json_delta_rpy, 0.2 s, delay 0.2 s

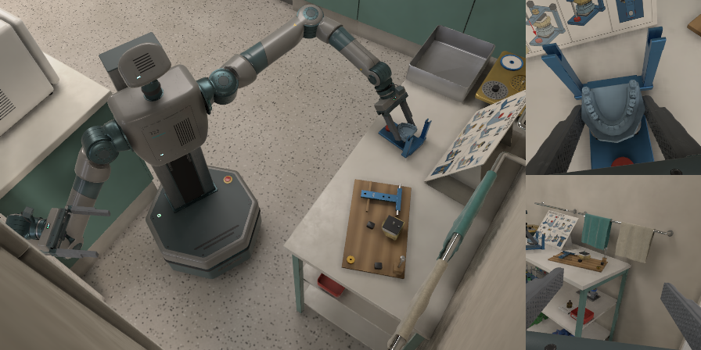R 392 -350 298, 56 82 -8, 83 -56 3, 128. L 467 800 59, 60 15 -79, 23 -97 0, 75. Base. Camera 1214 -121 1551, -49 20 -85, 49 87 -8

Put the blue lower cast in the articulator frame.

{"left": {"position": {"x": -0.4, "y": -0.8, "z": 0.7}, "grip": 0.51}}
